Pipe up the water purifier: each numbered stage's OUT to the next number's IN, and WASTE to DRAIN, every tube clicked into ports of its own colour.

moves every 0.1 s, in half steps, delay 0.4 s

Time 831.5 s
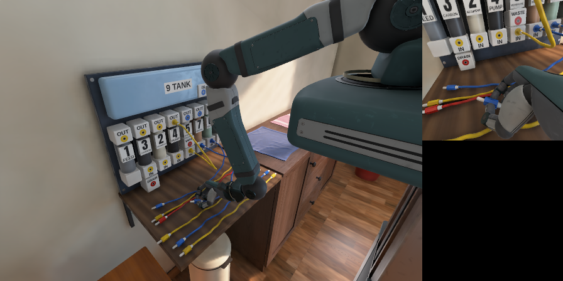C527 R484627385427566480474500596002t518534606i518558608m507545564e506514383

R572426529502520501500t504529477i507471476
R578436537500524500500
R583446543498530499500
R578450547494532498500
R546450552484528495500
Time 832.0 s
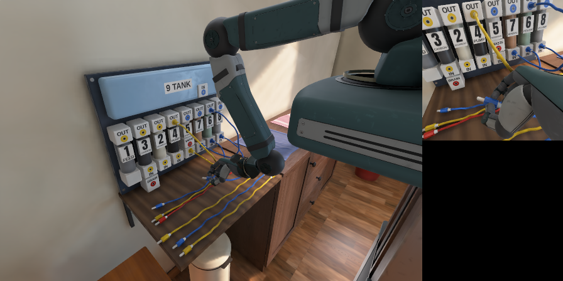C527 R499603391425566490487500599002t518535607i518558609m507545563e509494395

R509448556472524493500
R477446558465522495500
R457446560466520498500
R447448563467520499500
R445448563467522499500
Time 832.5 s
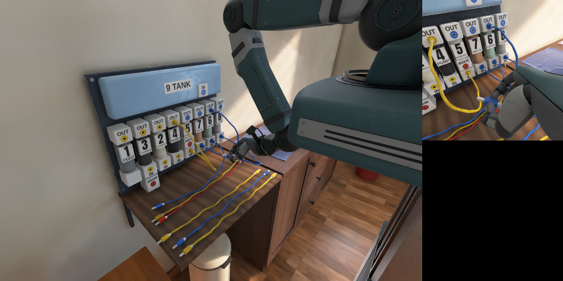C527 R513589404427568501512512599002t518535607i518558609m507545563e523474407

R446454564467522499500
R449458567467524497500
R457468573468524492500
R468478579469524491500
R482490580473524489500
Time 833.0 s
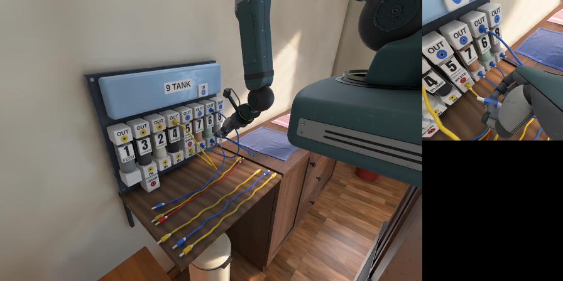C527 R500575420426567495531541586002t518535607i518558609m507545563e531442397

R496498576477522490500
R505502565483518492500
R506502551488514496500
R507502536492510497500
R506502525494508498500
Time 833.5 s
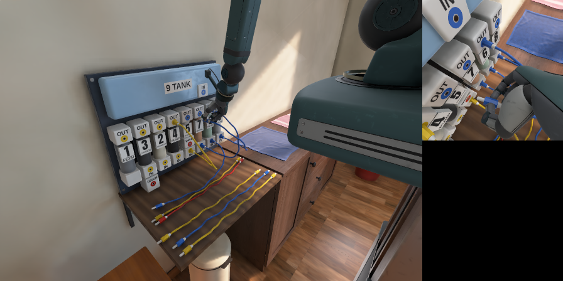C527 R492570440430571493551557564002t518535607i518558609m507545563e536436396

hold
R502500504
R502500501
hold
hold
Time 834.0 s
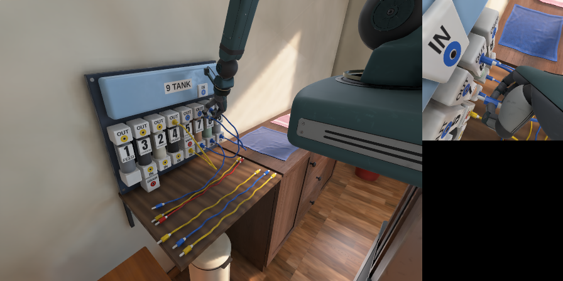C527 R493571448431572494559560554001t518536606i518558609m507545563e537439399

R494500508503502502500
R485498516506504505500
R485498516506502505500
R490500510
R494500508
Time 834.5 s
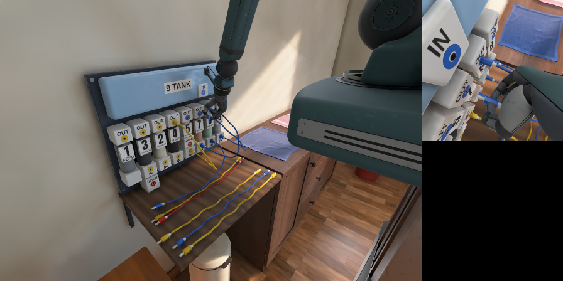C527 R492571449431572495558560555001t518536606i518558609m507545563e537439399

R494498508
R495500506
R493500505
R493500505
R496500505500500500500
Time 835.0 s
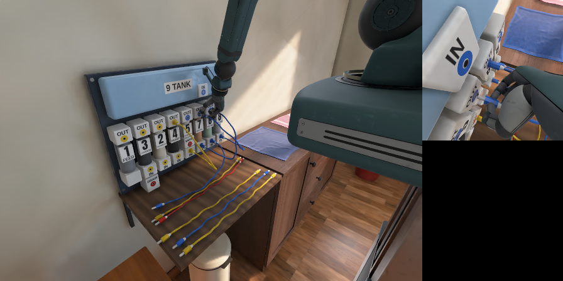C527 R489570452429570497557560556001t518536606i518558609m507545563e536440400

R498500503
hold
hold
R495498506494500495500
R491496508489500491500
